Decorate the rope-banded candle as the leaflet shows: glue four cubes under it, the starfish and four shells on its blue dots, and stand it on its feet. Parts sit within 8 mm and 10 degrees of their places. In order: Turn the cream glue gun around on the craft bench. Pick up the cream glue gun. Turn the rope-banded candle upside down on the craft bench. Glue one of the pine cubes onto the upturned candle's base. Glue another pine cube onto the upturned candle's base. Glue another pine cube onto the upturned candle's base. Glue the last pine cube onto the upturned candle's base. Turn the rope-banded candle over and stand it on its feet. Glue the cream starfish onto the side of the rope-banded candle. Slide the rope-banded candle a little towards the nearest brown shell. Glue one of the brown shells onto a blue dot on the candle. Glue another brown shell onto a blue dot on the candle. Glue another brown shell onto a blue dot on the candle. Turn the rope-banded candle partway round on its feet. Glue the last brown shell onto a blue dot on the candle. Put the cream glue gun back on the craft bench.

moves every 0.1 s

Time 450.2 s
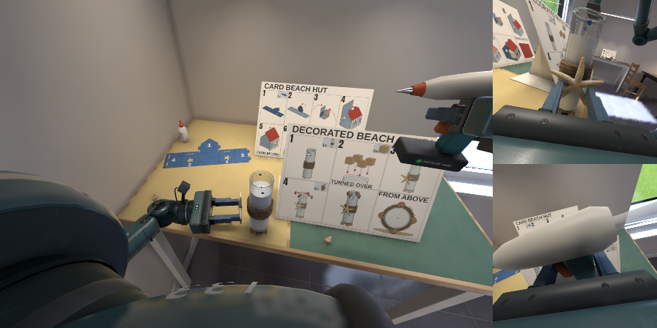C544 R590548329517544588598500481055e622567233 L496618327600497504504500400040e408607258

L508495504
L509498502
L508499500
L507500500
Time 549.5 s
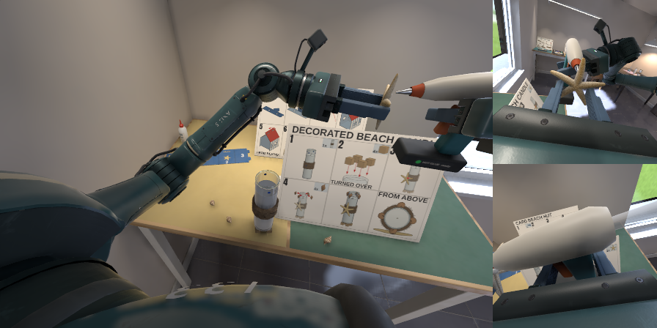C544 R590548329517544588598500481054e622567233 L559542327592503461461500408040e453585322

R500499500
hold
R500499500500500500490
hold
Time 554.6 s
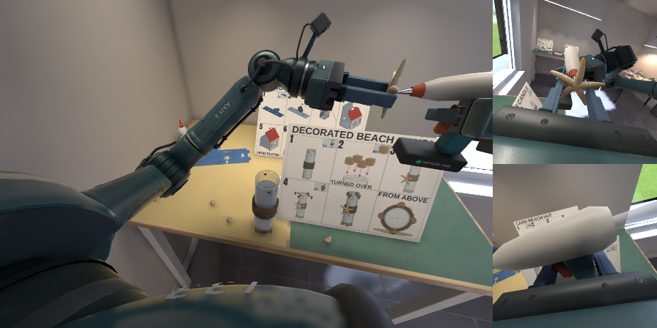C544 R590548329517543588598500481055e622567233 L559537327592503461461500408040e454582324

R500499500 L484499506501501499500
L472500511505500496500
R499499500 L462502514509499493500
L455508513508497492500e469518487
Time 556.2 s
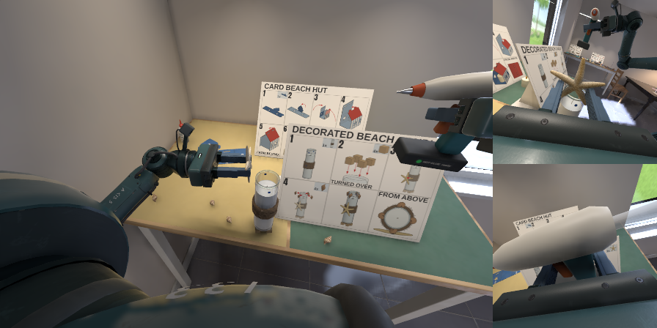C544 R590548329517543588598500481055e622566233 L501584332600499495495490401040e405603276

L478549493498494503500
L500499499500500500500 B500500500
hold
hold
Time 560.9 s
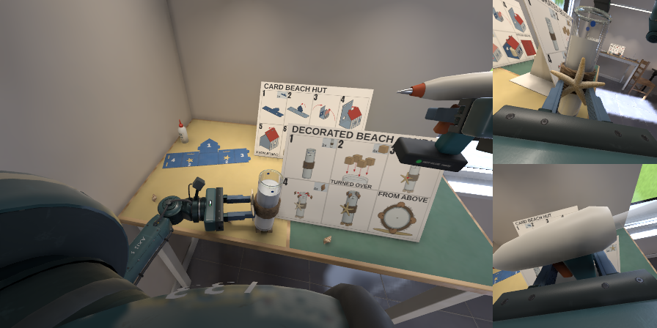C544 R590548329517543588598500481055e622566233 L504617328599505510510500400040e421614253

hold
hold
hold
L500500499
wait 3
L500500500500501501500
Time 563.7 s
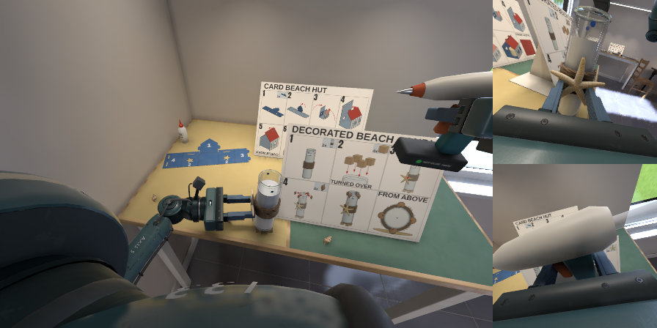C544 R590548329517543588598500481055e622566233 L504617328599505509509500400040e421614253

L501499500500499499500
hold
hold
L500500500500500500500
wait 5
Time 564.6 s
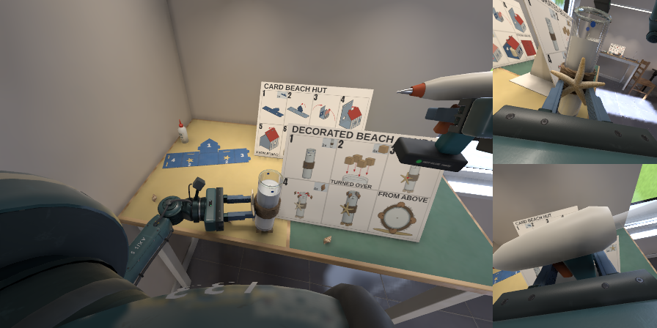C544 R590548329517543588598500481055e622566233 L505617328599505510510500401040e421614253

hold
L501500499
hold
hold
hold
L500500500
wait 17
L501500500500501500500
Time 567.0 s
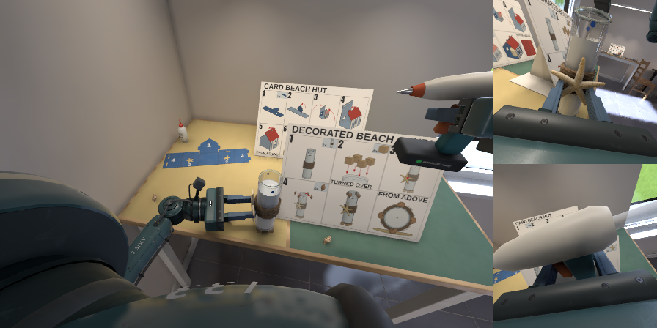C544 R590548329517543588598500481055e622566233 L505617328599505510510500400040e421614253

hold
hold
hold
hold
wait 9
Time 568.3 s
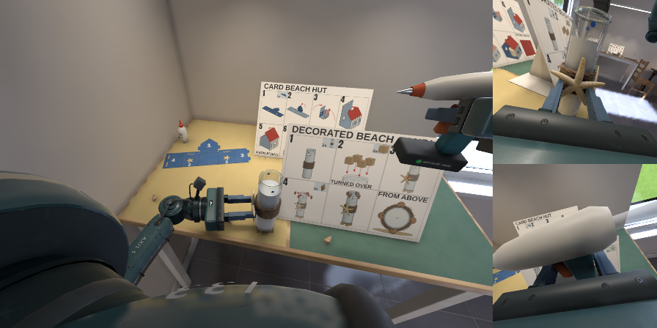C544 R590548329517543588598500481055e622566233 L505617328599505509509500400040e421614253

hold
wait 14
L500499500500500501500
L500499500500499501500
hold
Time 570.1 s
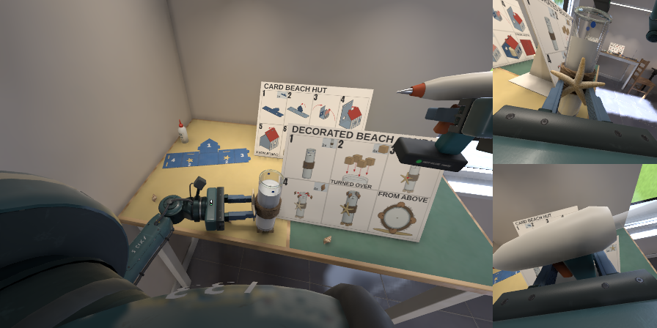C544 R590548329517543588598500481055e622566233 L505617328599506510510500400040e421614253

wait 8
L501500499
hold
hold
hold
hold
hold
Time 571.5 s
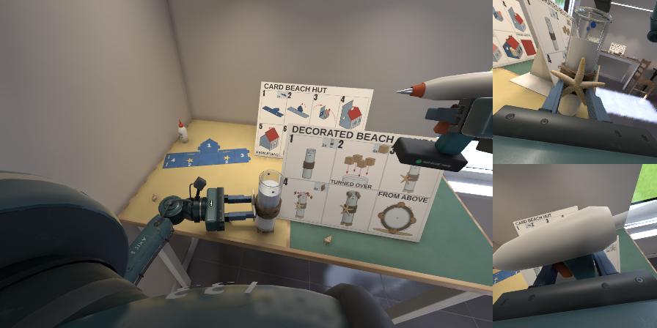C544 R590548329517543588598500481055e622566233 L505617328599506510510500401040e421614253

hold
hold
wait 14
L501499501
hold
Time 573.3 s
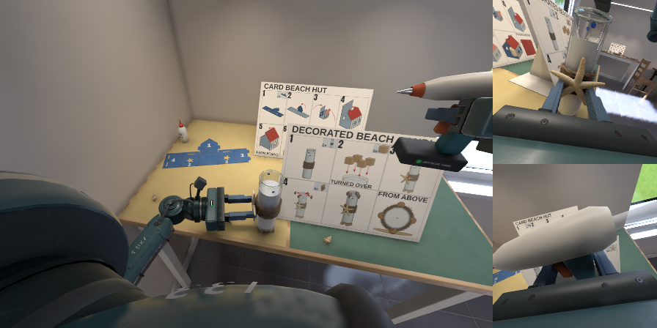C544 R590548329517543588598500481055e622566233 L505617328599506510510500400040e421614253

hold
hold
L500501499
hold
hold
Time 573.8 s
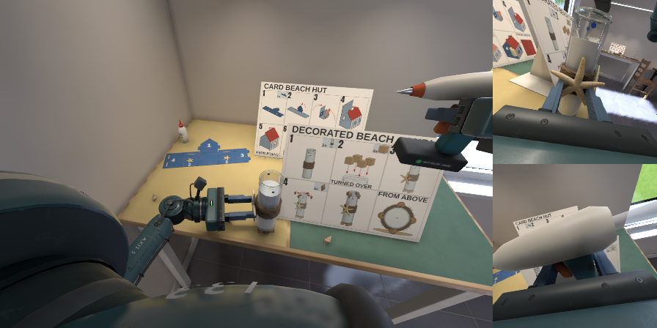C544 R590548329517543588598500481055e622566233 L505617328599506510510500401040e421614253

L500500500
hold
hold
L500500500
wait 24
L501500500500501499500
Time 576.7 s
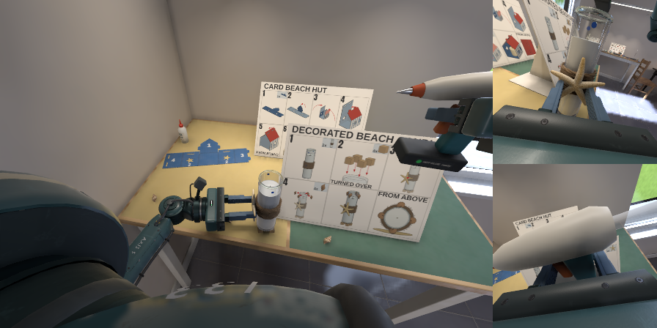C544 R590548329517543588598500481055e622566233 L505617328599506510510500401040e421614253

hold
hold
hold
hold
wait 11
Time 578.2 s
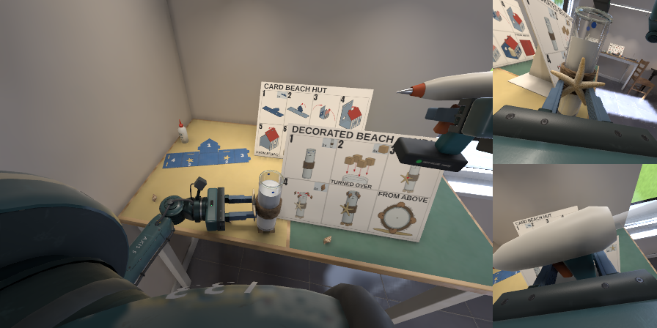C544 R590548329517543588598500481055e622566233 L505617328599505509509500400040e422614254

hold
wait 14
L500500500501500500516
hold
hold
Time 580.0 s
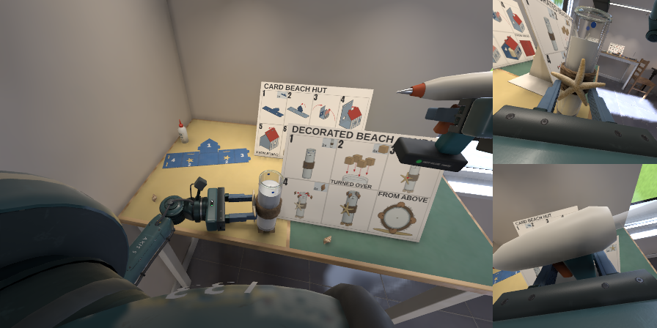C544 R590548329517543588598500481055e622566233 L505617328599505509509500400053e422614254

hold
hold
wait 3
L501500500
L502500500500500500479
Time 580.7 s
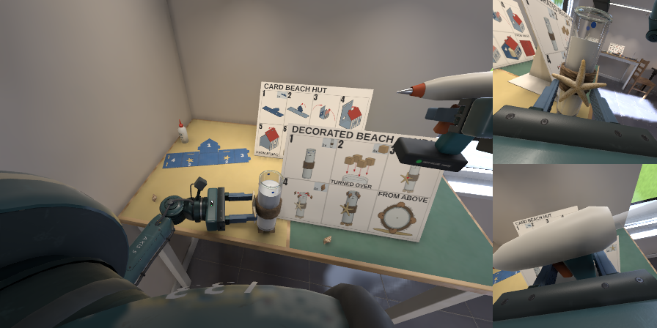C544 R590548329517543588598500481055e622566233 L506617328599505509509500400056e422614254

hold
hold
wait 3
L500500500500500500493
hold
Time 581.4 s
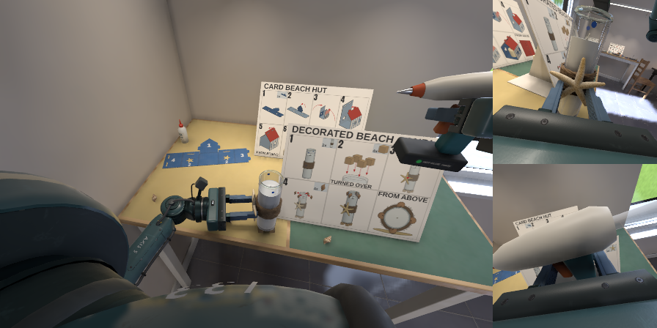C544 R590548329517543588598500481055e622566233 L506617328599505509509500400040e422614254

hold
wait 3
L488499499500500498500
L477495500501500496500
L475481504502500491500
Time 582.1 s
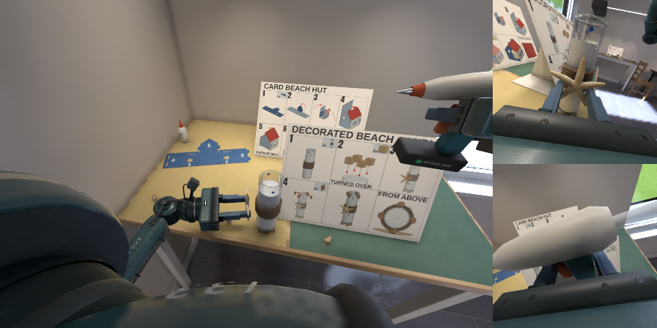C544 R590548329517543588598500481055e622566233 L500615328600501509509501400040e420614252

L481464509504501486500
L493452512503502487500
L503448514502502490500
L510446514501503493500
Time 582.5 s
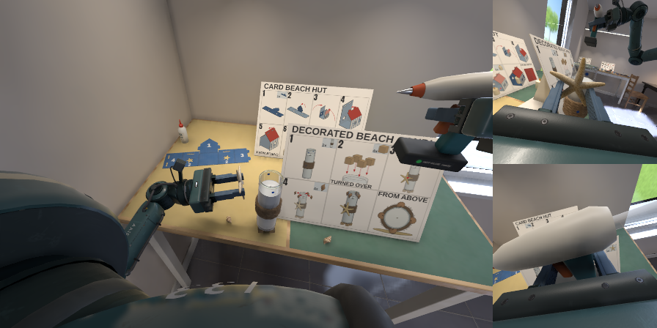C544 R590548329517543588598500481055e622566233 L498596333599484506507503400040e421614257

L513447513500504495500e506501530
L515448511499504496500
L517450510499504497500
L519451509499505499500
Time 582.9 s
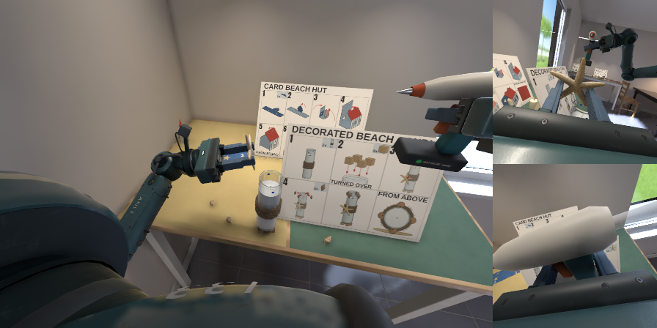C544 R590548329517543588598500481055e622566233 L505574338598479500500502400040e423613271

L522451508498506500500
L525453506498507501500
L528454504498507501500
L532459501498508503500
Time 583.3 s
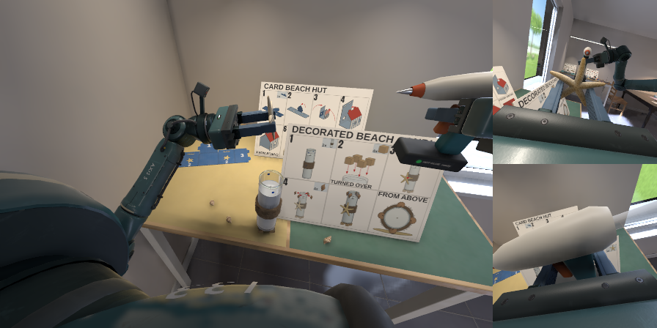C544 R590548329517543588598500481055e622566233 L516554340598481490490499401040e426608291

L536463497498509504500
L542470493499510505500
L546478489500511506500
L549487486501511508500e537480530
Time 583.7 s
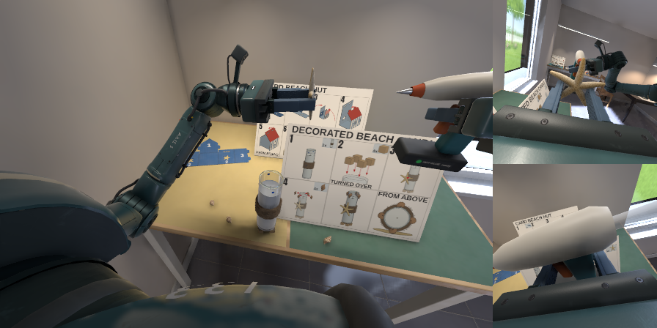C544 R590548329517543588598500481055e622566233 L534543336596489475474497403040e436598309

L550493483503510508500
L548499482505510508500
L544503482506509508500
L535503485505505505500
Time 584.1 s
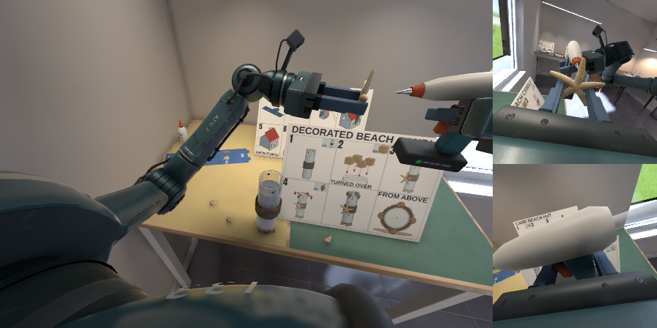C544 R590548329517543588598500481055e622567233 L553542329592502462462499408040e452590319

L524502489502502502500
L512501494
hold
L500500500
hold
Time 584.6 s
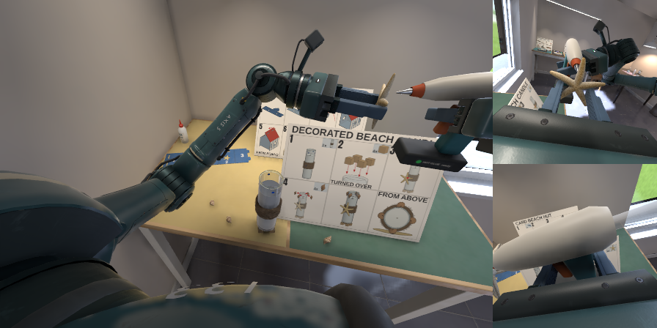C544 R590548329517543588598500481055e622567233 L558543327592503461461500408040e457588319

R500499500500500500506 L500499500
L501495500
L501490500501500501500
L502489499
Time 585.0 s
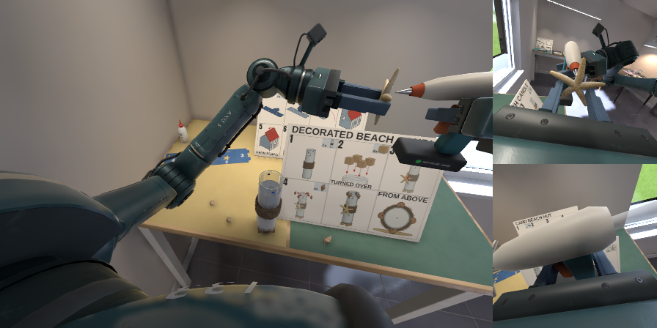C544 R590548329517544588598500481054e622567233 L559540327592504461461500408040e457587320

L503491498
L503495498
hold
hold
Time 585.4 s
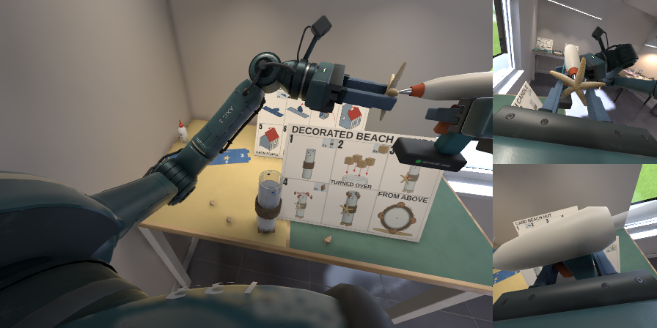C544 R590548329517544588598500481054e622567233 L560538327592504461461500408040e458585322

R500499499500500500490
hold
hold
hold
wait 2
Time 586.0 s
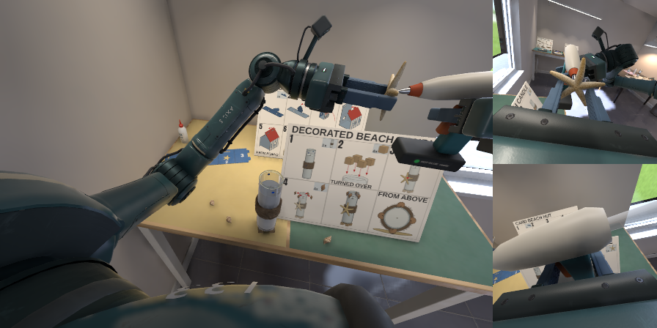C544 R590548329517544588598500481048e622566233 L559538327592504461461500408040e458585321

R499500500500500500508
hold
R499499500500500500508
hold
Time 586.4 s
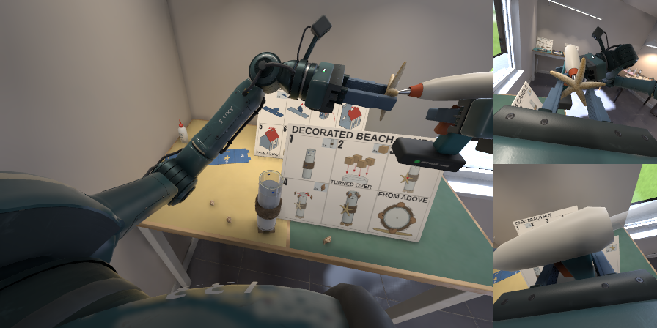C544 R590548329517544588598500481051e622567233 L559538327592504461461500408040e458585321

R500499499500500500508
hold
R500499500500500501508
R500499500
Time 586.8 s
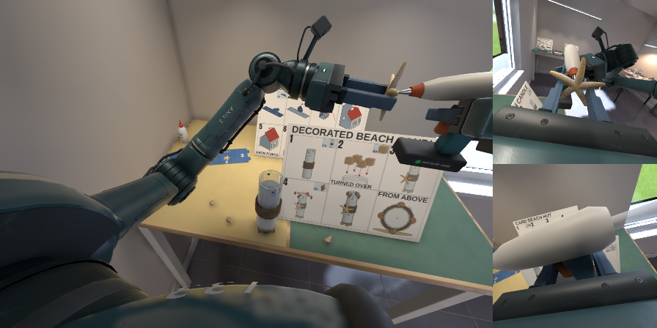C544 R590548329517544588598500481053e622566233 L559538327592504461461500408040e458585322

R500499500500500500508
hold
R500499499500500500508
L498500501
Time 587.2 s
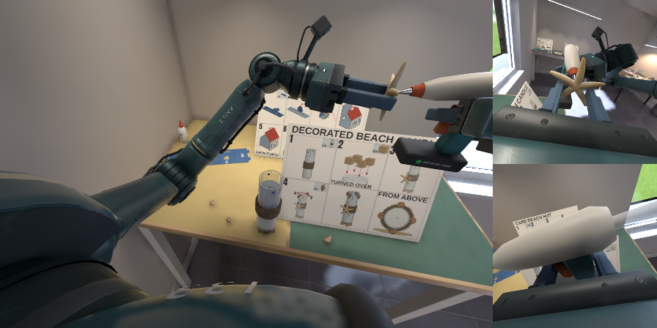C544 R590548329517544588598500481054e622566233 L559538327592504461461500408040e458585322

R500499500500500500508 L489499505
L477500510499499499500
R499499500 L466503518498497497500
L459508523498495496500
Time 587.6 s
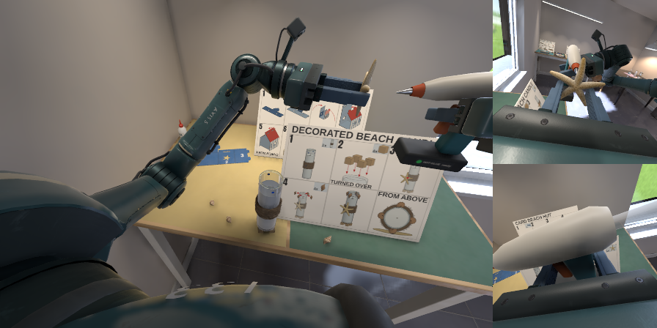C544 R590548329517544588598500481055e622566233 L549539332593501464464499407040e452587321

L456514526497494495500e469520484
L455520525497492494500
L456526523498491493500
L457529519498490493500
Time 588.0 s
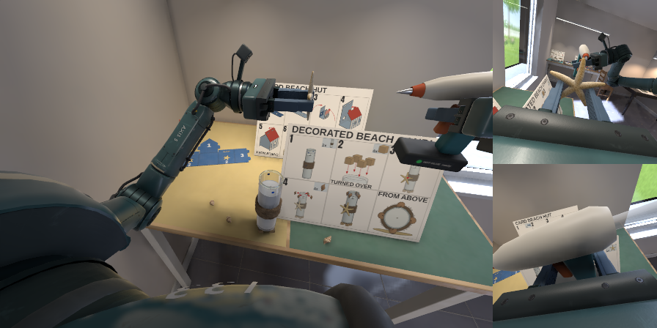C544 R590548329517544588598500481055e622566233 L530548342597491476475499403040e438596312

L458533513498489493500
L460537508498488494500
L462540502498488494500e479526449
L465542497498488495500e485525445
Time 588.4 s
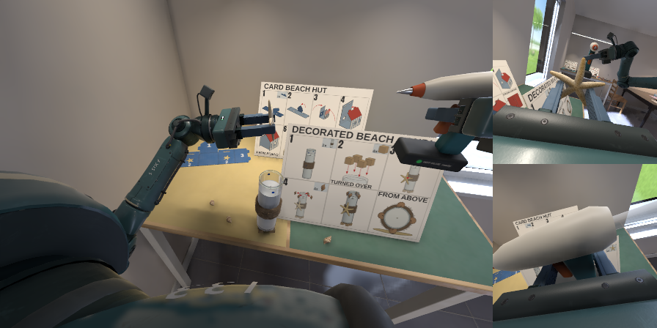C544 R590548329517544588598500481055e622566233 L513564345598482493493497400040e426606294

L468544491499489495500
L470545487499490496500
L473546485499490497500
L476546483499491498500
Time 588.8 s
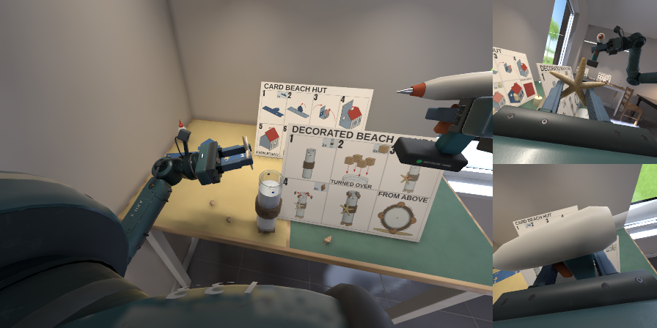C544 R590548329517544588598500481055e622566233 L501583340597477509508496400040e422614270

L479548481499493500500
L482550480499495502500
L485552480500497505500
L492552480500499509500
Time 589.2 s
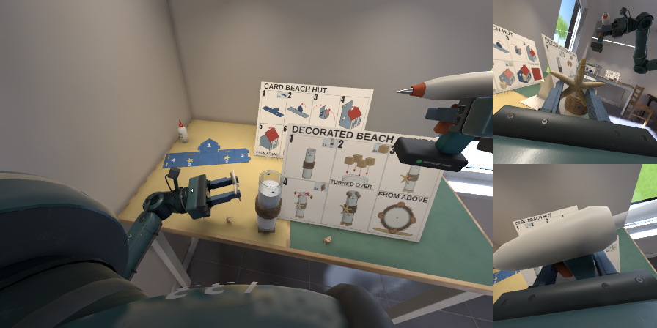C544 R590548329517544588598500481055e622566233 L494604332597482516515496401040e422614252

L506547484501504514500
L518538489502509518500
L524522495502508515500
L525509499501504508500
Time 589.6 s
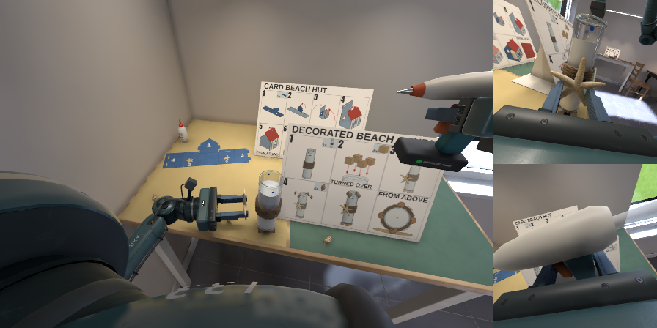C544 R590548329517544588598500481055e622566233 L501617328600502507507500400040e419613254

L520501500500502503500
L513500500
L506500500
L504500500e506502498
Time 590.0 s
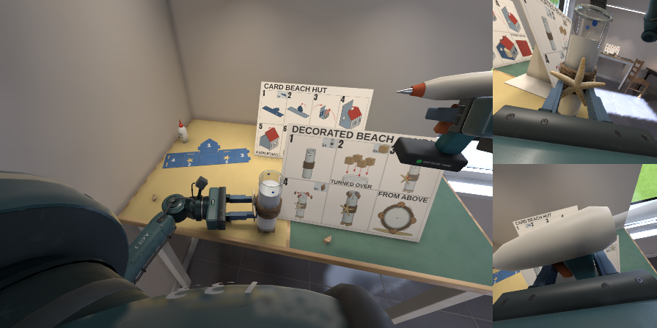C544 R590548329517544588598500481055e622566233 L506617328600503505505500400040e421614256

hold
L502499500
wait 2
L501500500
hold
L501500500
hold
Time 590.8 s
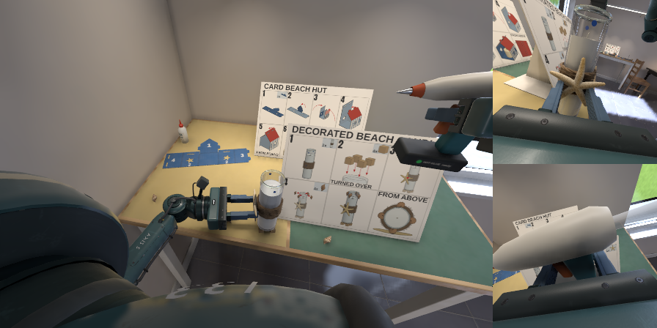C544 R590548329517544588598500481055e622566233 L507617328600503506506500400040e422614256

hold
L501500500
hold
L501500500
hold
L501500500
hold
hold
L501500500
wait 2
L501500500500500500510
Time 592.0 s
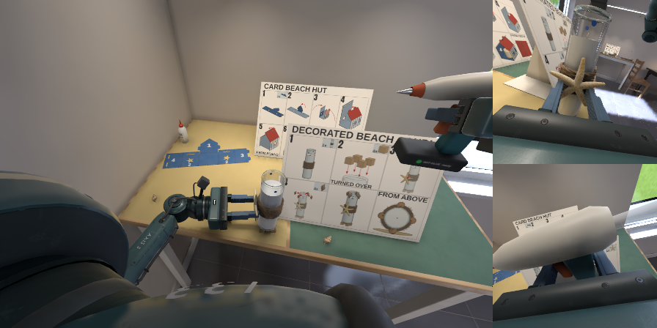C544 R590548329517544588598500481055e622566233 L507617328600503506506500400040e422615256

L501500500500500500505
hold
hold
hold
L500499500
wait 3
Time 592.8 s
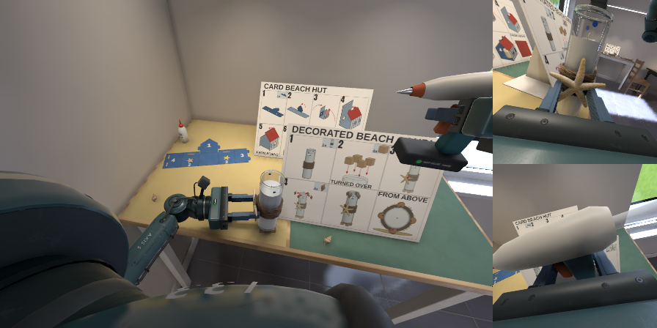C544 R590548329517544588598500481055e622566233 L508617328600503506506500400045e422615256

hold
hold
hold
hold
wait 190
